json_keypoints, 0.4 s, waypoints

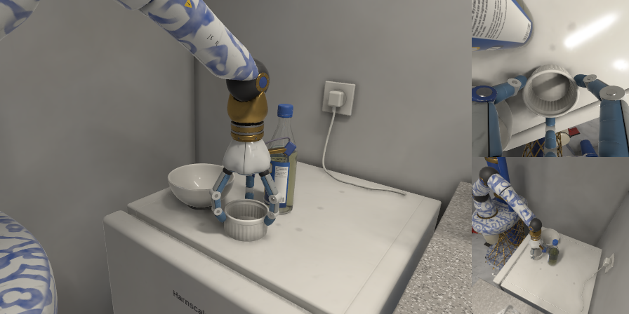R 196 524 896, 1 3 -100, 51 -86 -2, 83, tips 0 -49 146, 43 24 147, -43 25 147. Camera 554 37 1226, -59 73 -34, 78 63 3
{"arm": {"points": [194.6, 520.9, 1016.0, 169.8, 568.6, 896.9, 222.6, 479.9, 895.1], "thumb": [0.0, -49.2, 145.7], "index": [43.4, 24.5, 147.2], "middle": [-43.0, 25.0, 147.3]}}

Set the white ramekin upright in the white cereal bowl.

{"arm": {"points": [195.0, 519.6, 1019.9, 173.8, 562.0, 901.2, 219.0, 486.3, 898.8], "thumb": [0.0, -40.0, 145.6], "index": [31.7, 19.8, 146.2], "middle": [-32.1, 19.8, 146.3]}}
